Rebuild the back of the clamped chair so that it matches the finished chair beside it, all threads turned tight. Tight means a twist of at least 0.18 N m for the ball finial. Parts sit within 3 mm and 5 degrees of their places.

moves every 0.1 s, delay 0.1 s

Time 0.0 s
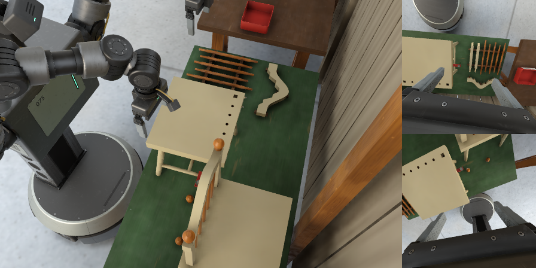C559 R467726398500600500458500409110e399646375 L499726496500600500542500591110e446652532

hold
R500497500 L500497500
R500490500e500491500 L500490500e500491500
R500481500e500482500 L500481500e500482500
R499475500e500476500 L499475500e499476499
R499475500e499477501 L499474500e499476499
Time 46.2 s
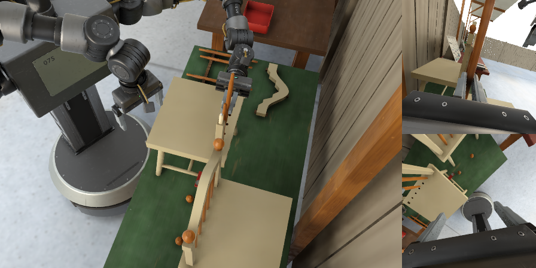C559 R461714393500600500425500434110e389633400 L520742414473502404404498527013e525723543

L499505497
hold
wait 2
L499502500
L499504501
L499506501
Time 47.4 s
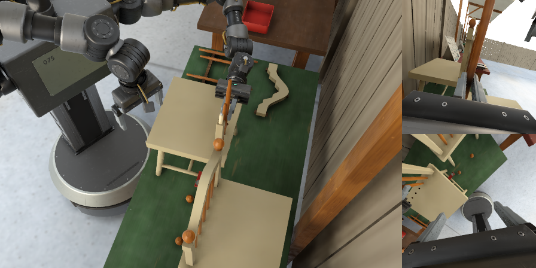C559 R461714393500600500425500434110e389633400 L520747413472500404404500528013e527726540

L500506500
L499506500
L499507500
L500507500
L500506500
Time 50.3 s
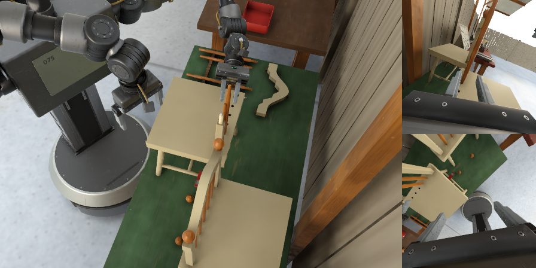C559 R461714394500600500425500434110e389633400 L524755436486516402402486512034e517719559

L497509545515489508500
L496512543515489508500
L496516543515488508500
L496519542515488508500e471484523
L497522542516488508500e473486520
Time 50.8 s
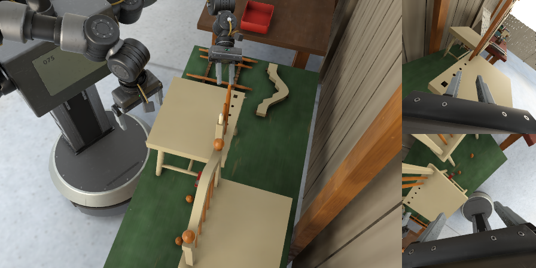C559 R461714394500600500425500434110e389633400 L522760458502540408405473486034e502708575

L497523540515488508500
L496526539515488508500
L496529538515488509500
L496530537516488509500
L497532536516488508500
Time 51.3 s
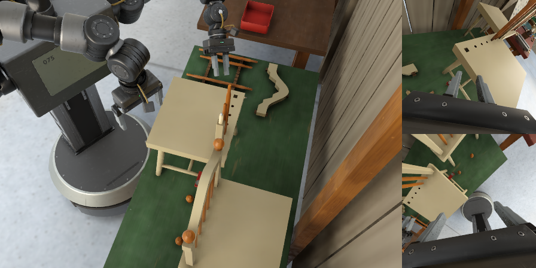C559 R461714394500600500425500434110e389633400 L521773478512563423415466459034e491701583

L496533535515489508500
L496535534515488508500
L496535533515488508500
L496535533516488508500
L496534534516488508500
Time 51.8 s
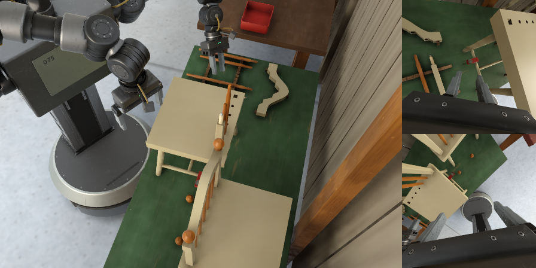C559 R461714394500600500425500434110e389633400 L519792497515584448432470433034e492697581

L496534534516488508500
L495534534515488508500
L494533534515488508500
L494534534515488508500
L494534533516488509500
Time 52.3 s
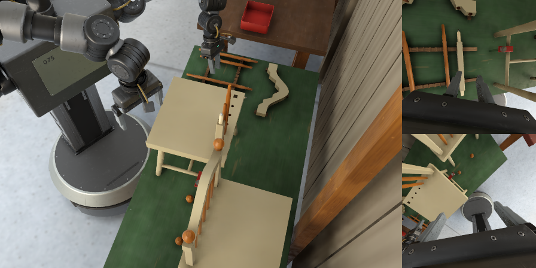C559 R461714394500600500425500434110e389633400 L516807512512595471450481416034e497698578

L495536530516488509500
L496538525515488508500
L497537518513490507500
L497532511510493505500
L499522505506496502500
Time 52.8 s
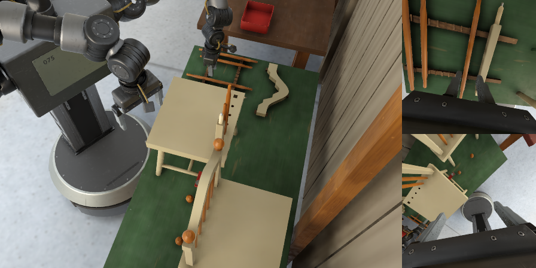C559 R461714394500600500425500434110e389633400 L514825525501600496469497405034e507709570

L499510502
hold
L499499499500500500500
hold
hold
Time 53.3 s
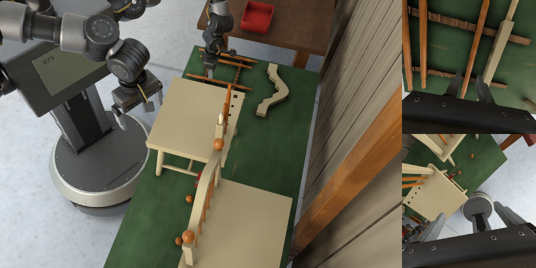C559 R461714394500600500425500434110e389633400 L514829525500600500471500404034e510713567

L500511500
L500522500
L500528500500500501500
L500526500
L500521500
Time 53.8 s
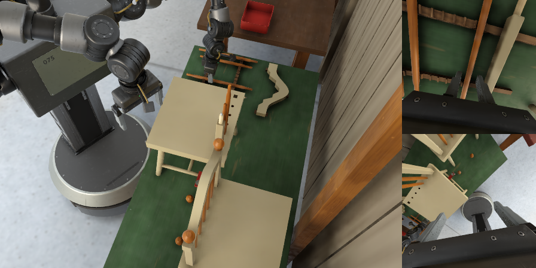C559 R461714394500600500425500434110e389633400 L514839525499600500471500404034e513720564

L499515501
L500508500
hold
hold
L499500500500500500466
hold
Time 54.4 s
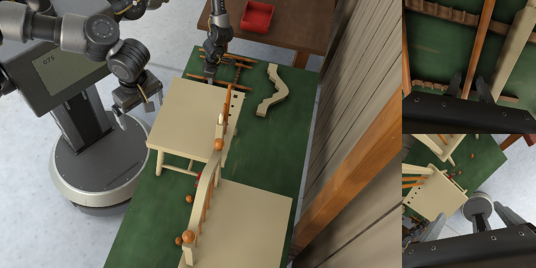C559 R461714394500600500425500434110e389633400 L514843525499600500471500404034e514722562

hold
hold
hold
hold
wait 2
L501483499499501499500
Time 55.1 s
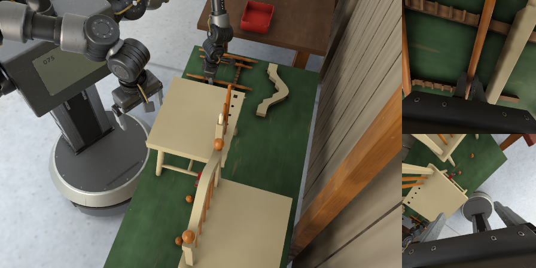C559 R461714394500600500425500434110e389633400 L514843526499600500471500404013e514722562

L501466497497503498500
L503453492492506495500
L505451485488509493500e476463526
L508452478485511492500
L509455472485512493500
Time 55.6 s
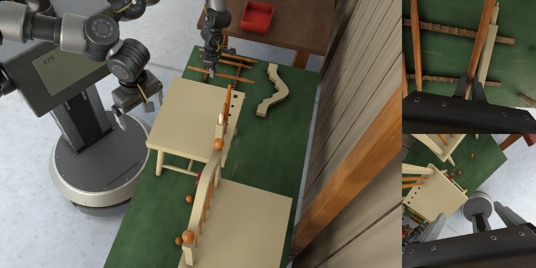C559 R460714394500600500425500434110e389633400 L516825521506599488462491408013e508710570

L510456470485512492500
L511456468485512492500
L511456467485512492500
L510456467485512492500
L510456468484512492500
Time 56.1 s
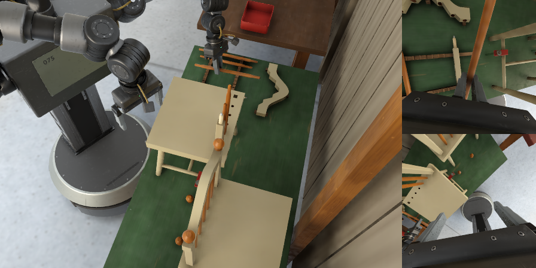C559 R461714394500600500425500434110e389633400 L521803506514591462442476422013e498699577

L510455468484512492500e484494509
L510455468485512492500e486497509
L509456468485512492500
L509455467485512492500
L509454468485512492500
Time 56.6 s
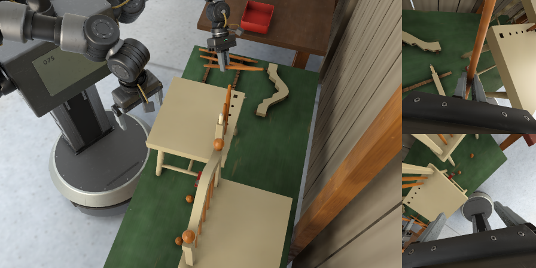C559 R461714394500600500425500434110e389633400 L525781490515576437424468444013e491695582

L509454468485512492500
L509454468484512492500
L509455468484512492500
L508455467484512492500
L506457465485512492500
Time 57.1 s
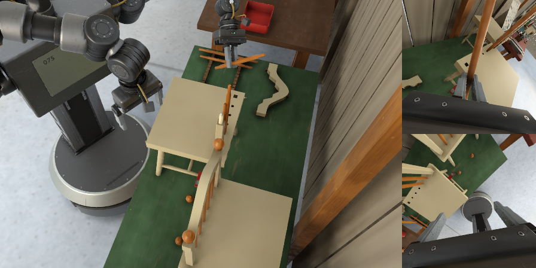C559 R461714394500600500425500434110e389633400 L530758474508555417410468470013e491697582

L504460462485512492500
L502464459485512492500
L500469456485511492500
L497475453485511492500
L493483450485511492500
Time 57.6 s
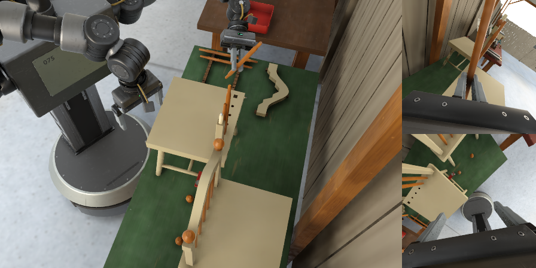C559 R461714394500600500425500434110e389633400 L531740454496532405403477497013e501704576

L490491449485512492500
L488498449485512492500
L486506452485512492500
L485513457486511492500
L488518469488508494500
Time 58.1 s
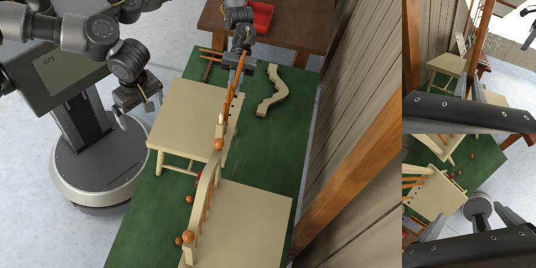C559 R461714393500600500425500434110e389633400 L526738429478509403403493521013e517717558

L492518481492505496500
L497512493496503498500
hold
L500501500500500500500
hold
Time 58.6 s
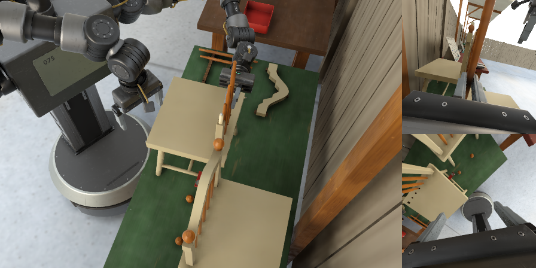C559 R461714394500600500425500434110e389633400 L523744422471500404404500529013e523726549

hold
L499501501
L499503501
L499505501
L500505501
L500506501e501498499
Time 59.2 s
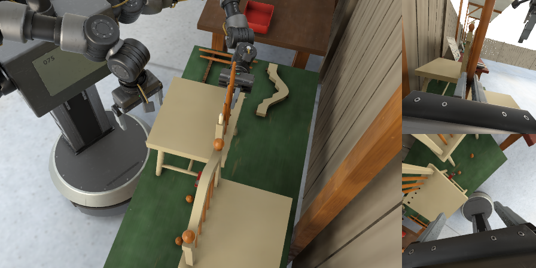C559 R461714394500600500425500434110e389633400 L523745422472500404404500528013e523726549

L500506500
L500506500
L499506500
L499506500
L499506500
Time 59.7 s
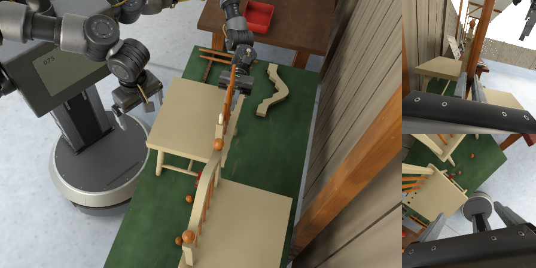C559 R461714393500600500425500434110e389633400 L523748423472500404404500528013e523726548

L500506500
L500506500
L500506500501500501500
L500506500
L499506500
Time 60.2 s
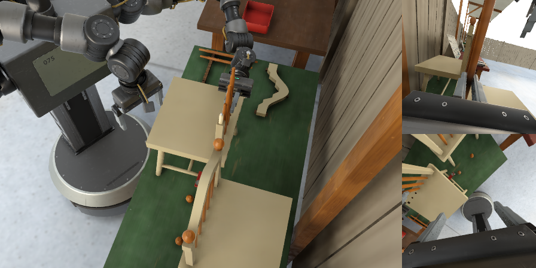C559 R461714394500600500425500434110e389633400 L523751423472500404404500528013e523727547

L499505500
L499503500
hold
hold
L500500500500500500500
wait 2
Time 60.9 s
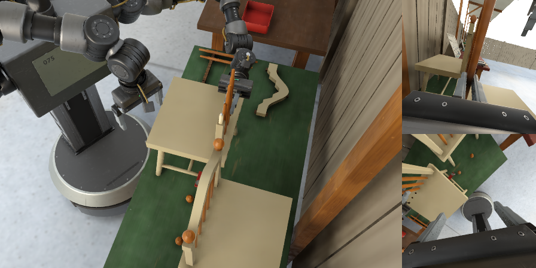C559 R461714394500600500425500434110e389633400 L523753423472500404404500528013e523728547

hold
hold
hold
L500500500500500500521
hold
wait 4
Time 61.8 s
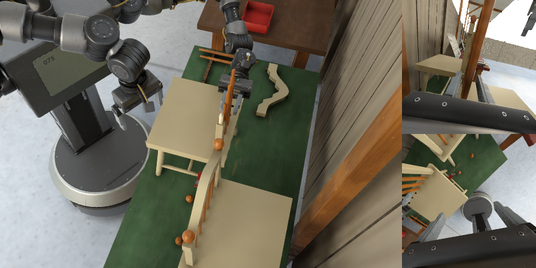C559 R461714394500600500425500434110e389633400 L523753423472500404404500528034e523728547

hold
L503500511501500500500
L507501527502499501500
L511505542506496503500
L511510548510492506500
